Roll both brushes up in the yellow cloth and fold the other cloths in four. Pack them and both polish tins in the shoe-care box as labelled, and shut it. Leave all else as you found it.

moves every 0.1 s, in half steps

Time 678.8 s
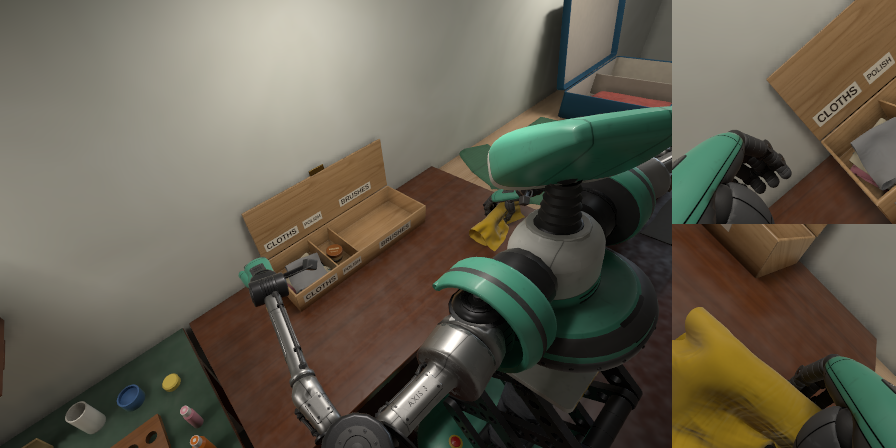C541 R615720483500600500425500567039t516521624i521576625m504575625r487573622l472572609e695630427 L430667391485595527547531417049t515486624i521421625m504421625r487421621l472418609e486634282

R500484502
R498480502
R498478502e505502489
R497476503
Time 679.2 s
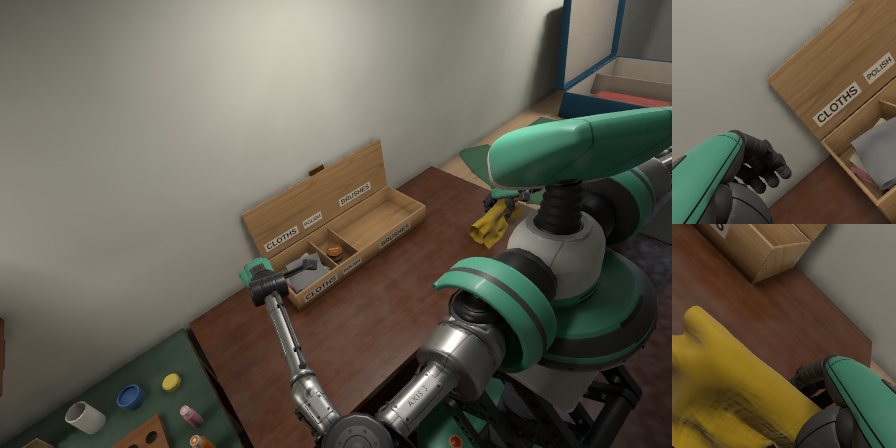C541 R615716484500600500425500567039t516521624i521576625m504575625r487573622l472572609e695630426 L430667391485595527547531417049t515486624i521421625m504421625r487421621l472418609e486634282

R497474503
R500474502
R500474502
R498474502
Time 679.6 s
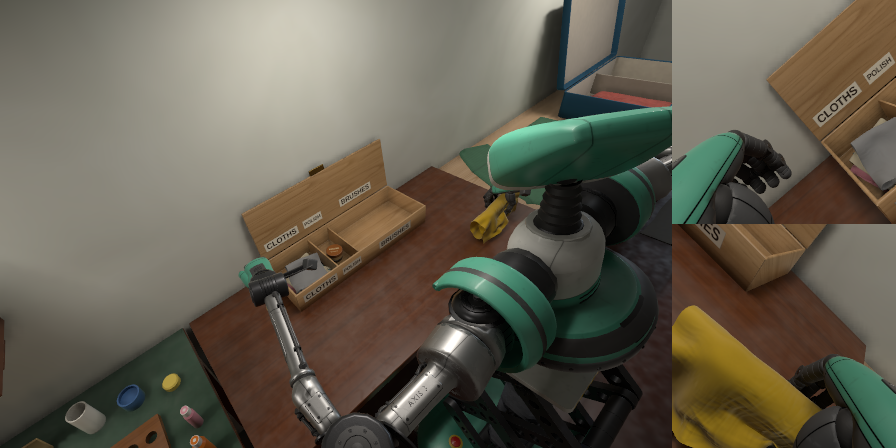C541 R615711484500600500425500567039t516521624i521576625m504575625r487573622l472572609e696629424 L430667391485595527547531417049t515486624i521421625m504421625r487421621l472418609e486634282

R497474503
R497476503
R497476503
R498478502
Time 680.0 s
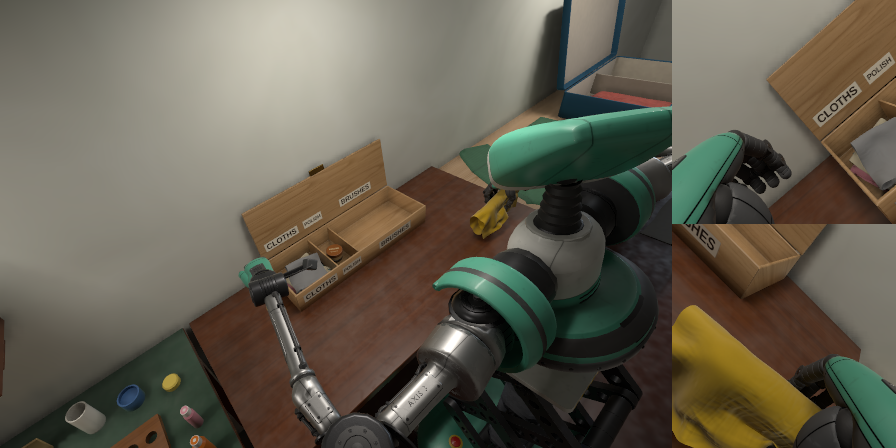C541 R614706485500600500425500567039t516521624i521576625m504575625r487573622l472572609e696628423 L430667391485595527547531417049t515486624i521421625m504421625r487421621l472418609e486634282

R500482502
R500486500
R500490500
hold
